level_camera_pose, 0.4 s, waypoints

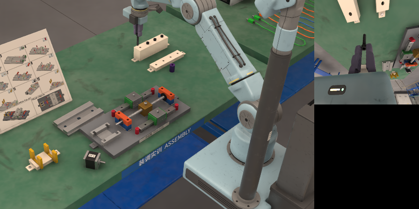R -27 1053 1749, -1 100 1, 72 1 -70, 11. Base. Camera 1217, 3 63 77, 100 -4 0
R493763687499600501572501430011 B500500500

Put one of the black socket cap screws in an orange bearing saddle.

R489762658500600499598500482000
